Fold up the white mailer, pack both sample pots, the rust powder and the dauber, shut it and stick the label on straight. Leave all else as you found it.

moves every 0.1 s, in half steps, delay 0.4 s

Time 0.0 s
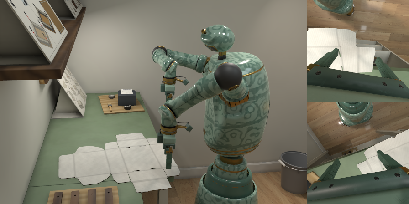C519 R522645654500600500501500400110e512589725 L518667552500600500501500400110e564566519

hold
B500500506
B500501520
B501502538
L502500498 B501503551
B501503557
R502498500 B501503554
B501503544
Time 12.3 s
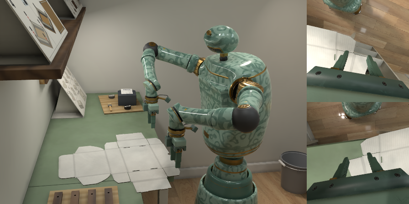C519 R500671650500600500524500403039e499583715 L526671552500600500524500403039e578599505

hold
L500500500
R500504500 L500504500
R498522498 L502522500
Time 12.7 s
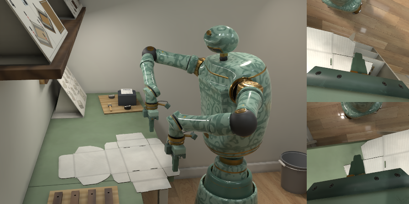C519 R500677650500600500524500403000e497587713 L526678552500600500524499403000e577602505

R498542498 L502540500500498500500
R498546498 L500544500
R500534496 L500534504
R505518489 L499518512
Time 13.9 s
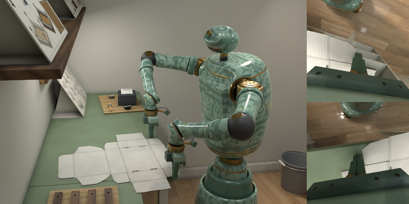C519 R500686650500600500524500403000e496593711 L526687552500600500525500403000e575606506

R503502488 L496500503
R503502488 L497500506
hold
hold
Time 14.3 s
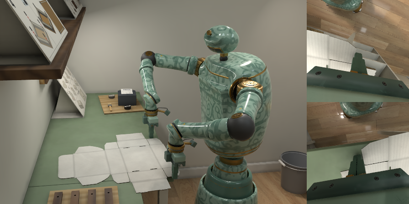C519 R499686649500600500524500403000e496593710 L526687552500600500525500403000e575606506

R503502488 L499502508
R504502486 L499502512
R504496486 L499496510
R503486488 L499486510
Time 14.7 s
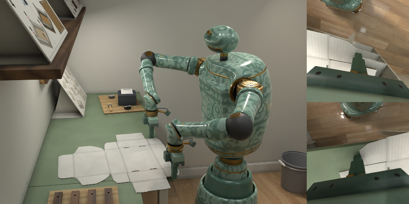C519 R500686648500600501524501403000e496593709 L525687552501600499524499403000e574606506

R504474486 L498474514
R506466485 L498466518
R508464483 L498464520
R506470483 L498468518
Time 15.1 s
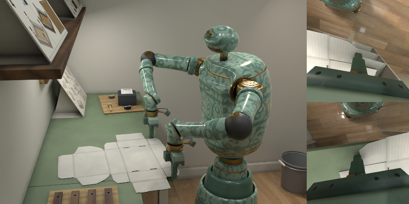C519 R500686648500600502524502403000e495593708 L525686552501600498525498403000e573606506

R502496500 L502496502
R498522518 L506524485
R496536520 L506538483
R499536512 L503534488
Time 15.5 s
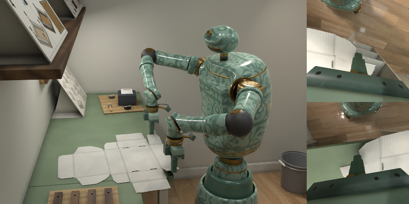C519 R500679646500600502524502403000e496589707 L525679554501600498525498403000e573603506

R501522506 L503520494
hold
R500500500
L502500500
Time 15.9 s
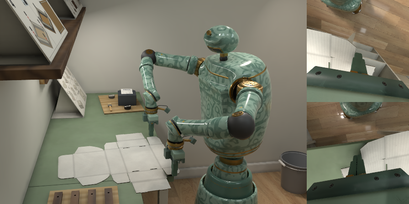C519 R499684649500600500524500403000e496591710 L525684552501600499524499403000e575605506

hold
R501498494 L499500506
R502496486 L497496512
R504484486 L496484514
R504468486 L496470516
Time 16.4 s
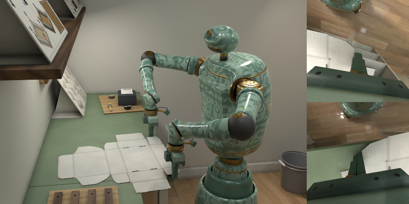C519 R499686649500600500524500403000e496593710 L526686551501600500524500403000e576606506

R506460481 L495460522
R509460475 L495458528
R510464467498498500500 L492462535
R511468457 L490468545
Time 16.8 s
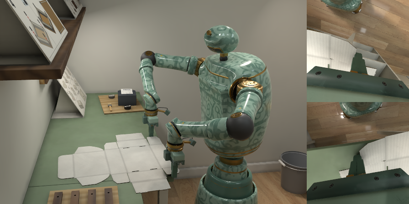C519 R499684647500600501524501403000e496592709 L525685553501600499525499403000e574606506

R515480441 L484480561
R519490430 L481492572
R518500436 L482498566
R517506446 L487506557
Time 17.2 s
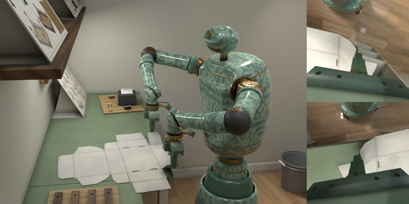C519 R501676643500600501524501403000e496586705 L524676557501600499525499403000e571602507

R514514455 L490514547
R510514465 L492516535
R506494487 L498494514
R499468508 L505466495
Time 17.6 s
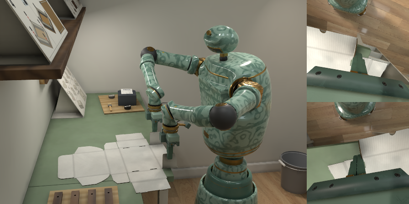C519 R504673629500600500525500403000e496585693 L520673571501600499525499403000e560600513

R495450524 L509448479
R488448531 L504448468
R462466530 L481466455
R434486528 L455486444
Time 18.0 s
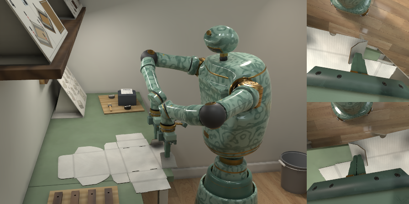C519 R506675622500600500525500403000e496586685 L519675578501600499525499403000e553601518

R408498529 L434496431
R396502529 L423500424
R390512525 L417512425
R389526516 L412524431500500502500
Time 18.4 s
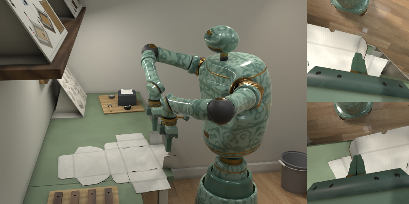C519 R502665628500600499525500403000e497580694 L518665571500600500524500403000e559595514

R388536508 L409534438
R393540505 L410538442
R405536504 L420536450
R419532502 L429532459
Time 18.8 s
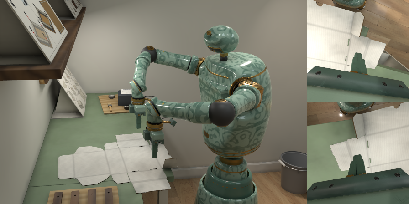C519 R480666634501600500525500403000e496586700 L502666555501600500524500403000e559598514

R435526502 L444524467
R452518500 L459518477
R476508499 L479510487
R494502499 L494502497
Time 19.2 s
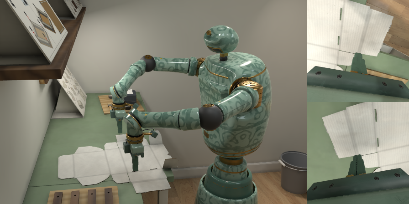C519 R457674636501600500525500403000e494597694 L483674543502600501524500403000e550604521

hold
hold
hold
hold
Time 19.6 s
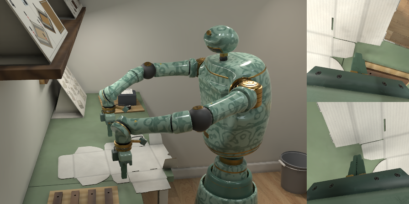C519 R447678636501600500525500403000e495604687 L473678537501600501524500403000e543609528

hold
R502496498
hold
hold
hold
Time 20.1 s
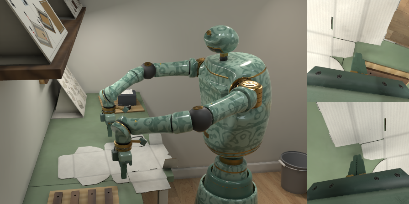C519 R447678636500600500525500403000e495604687 L473678537501600500524500403000e543609528

R502524498 L500524500
R502546498 L500546500
R500544498 L500542500
R500524496 L500524504
R505512489 L499512512e493500507
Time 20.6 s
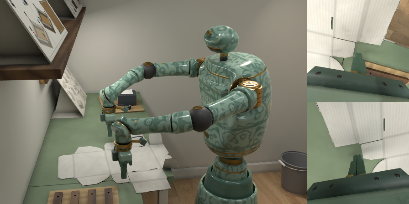C519 R447677636500600500525500403000e495604687 L473678537501600500524500403000e543609528

R508504483 L498506518
R508498483 L497494512
R506490487 L497486510
R506476487 L496474514
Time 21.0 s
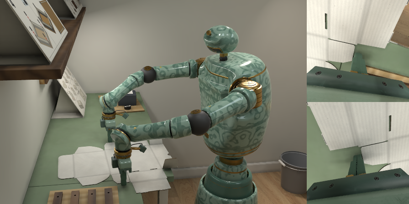C519 R447686635500600500525500403000e495609684 L473686538501600500524500403000e543613530

R508466485e500474496 L498466518
R508462481e501472494 L497462522
R508466481 L497466522
R504494497 L500496504
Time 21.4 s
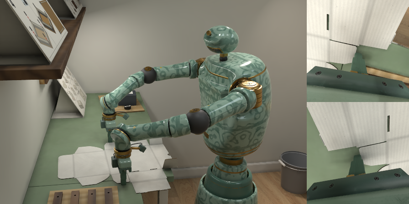C519 R447685634500600501525502403000e496609683 L473686539501600499525498403000e542612530

R498524514 L504524484
R498538518 L504538482
R499534512 L503534488
R501520506 L504518497
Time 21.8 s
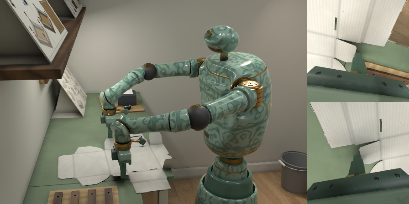C519 R447678633500600501525501403000e495604683 L472679541501600498525498403000e542608530

L502506498
R500500500
R500500500
hold
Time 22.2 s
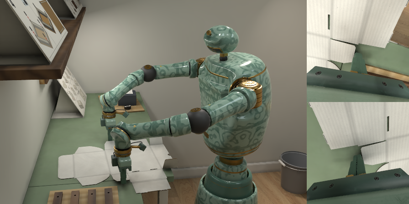C519 R447685635500600500525500403000e495608685 L473685538501600500524500403000e542612530

R502498500 L502498502
R505498495500502500500 L499498506
R505496489 L499496510
R506482487 L499484512
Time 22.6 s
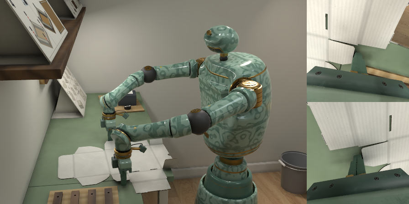C519 R447686635500600500525500403000e495609684 L473686537501600500524500403000e542612530

R506468485 L496468514
R506460481 L495460522
R507460475 L495460528
R510462465 L492462535
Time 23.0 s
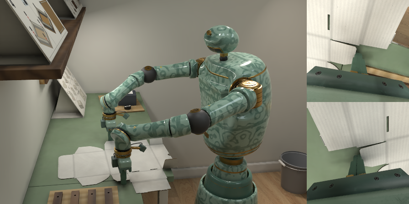C519 R447685634500600500524500403000e496609684 L473686539501600500524500403000e542612530

R514466455 L490468545
R518478440 L486478561
R521492428 L483492572
R519500432 L482500566
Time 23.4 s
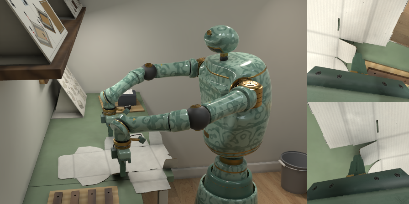C519 R448677630500600501524501403000e496605682 L472677542501600499524499403000e542608530

R517506444 L487506559
R514514453 L490514549
R508516465 L492514535
R504494486 L496494514e495490507
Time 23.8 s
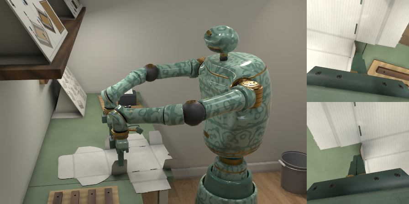C519 R452673617500600500524500403000e498603673 L469673555501600500524500403000e538606535

R499466508 L503468492
R495448526e479454536 L509448479
R496446534e480452544 L514446469
R510464546 L533464464
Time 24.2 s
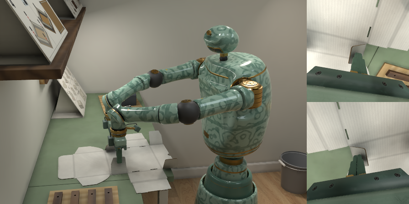C519 R454675608501600500524500403000e503608660 L466676564501600500525500403000e534607542

R529486560 L555486461
R543494578 L574496455
R549496591 L585498446
R544506596 L585508436
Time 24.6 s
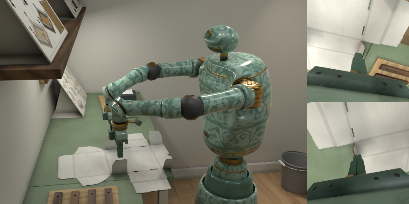C519 R453665614500600500524500403000e500600667 L469666559500600500524500403000e536601538

R536520601 L578522427
R524534600e506500594 L568534424
R514540595 L558540427
R510538582 L549538434
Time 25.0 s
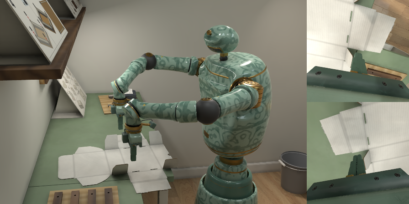C519 R462664631499600499524500403000e495592690 L484665548500600500524500403000e548599522

R509534572 L541532443
R507526555 L534526454
R505520541 L524520467
R503510523 L512510481
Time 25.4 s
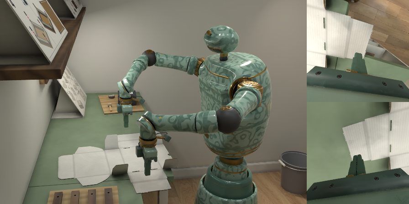C519 R467672652500600500524500403000e496592711 L498673532500600500524500403000e564602511

L505502495
hold
hold
R500524498 L502524502
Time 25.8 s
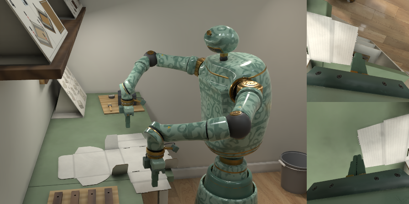C519 R468677663500600500524500403000e499595722 L504678523500600500524500403000e572605507

R500546498 L503546504
R500544498500498500500 L502542502
R500526496 L500524504
R505512489500500502500 L498512514
R506504481 L498506520
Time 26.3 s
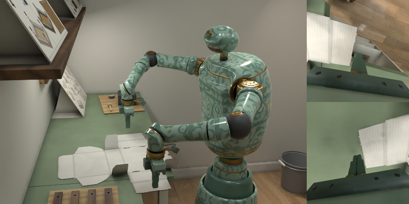C519 R468679663500600500524500403000e499596722 L505680523500600500524500403000e572606507

R504494486 L497494512
R503484492 L499482508
R503470490 L499470510
R505460489 L498462514
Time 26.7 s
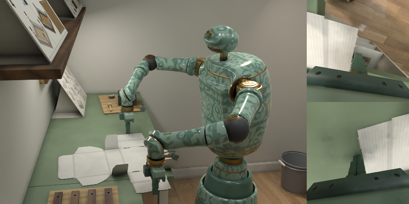C519 R468686661500600500525500403000e498600720 L505687524501600500524500403000e571609508

R506458483 L496458520
R507458477 L495458526e494476501
R510460469 L492460531
R510466471 L492468529
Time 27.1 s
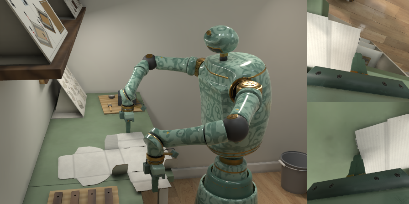C519 R468683660500600501525501403000e498599719 L504684525501600499525499403000e571608508

R502494498 L500494504
R493524525 L507524475
R492540533 L510540467
R495542528 L507542473
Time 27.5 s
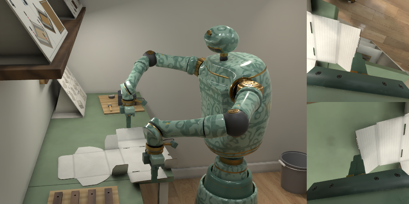C519 R469674656500600501524501403000e497594717 L503675529501600499525499403000e570603508

R496540518 L506542481
R499538512 L505538489
R499524506 L502522496
L500506500
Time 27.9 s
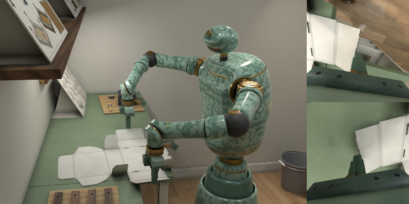C519 R469678659500600500525500403000e498596720 L504678526501600500524500403000e571605507

hold
hold
R503498492 L499498506
R506494487 L498494514
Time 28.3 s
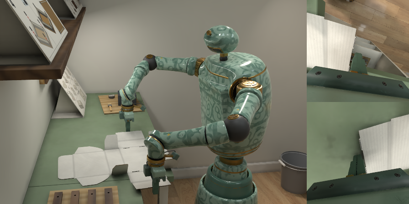C519 R468685662500600500525500403000e498601721 L505686523501600500524500403000e572608507

R506482485e497484490 L498480516
R504468484e498472488 L496466516
R506456481e498472488 L495458522
R509454473 L494456530
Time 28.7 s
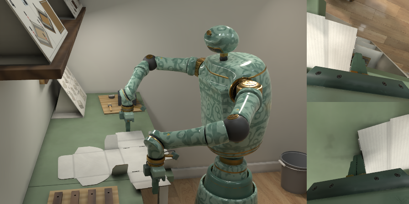C519 R468685661500600500525500403000e498600720 L505686524501600500524500403000e571608507

R511458463 L491458539
R512462455 L488462547
R516472439 L484472561
R519478430 L481478570
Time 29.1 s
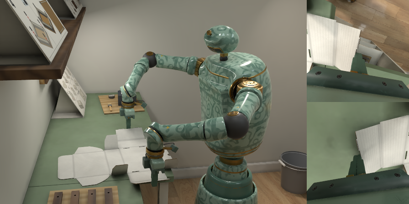C519 R469678658500600500524500403000e498596718 L504679528500600500525499403000e571606508

R521470426 L481470574
R521456426 L481458574
R522458422 L482458580e456466531
R523470416 L479470586e449472538
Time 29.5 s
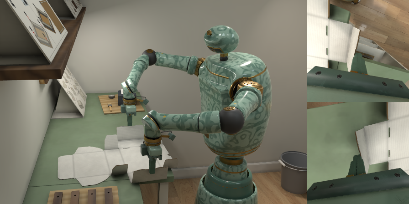C519 R472671647500600500525500403000e496591712 L501671539500600500525499403000e566602509

R523488416 L479488584
R522504424 L480504576
R517510442 L485510559
R511508463 L491508539
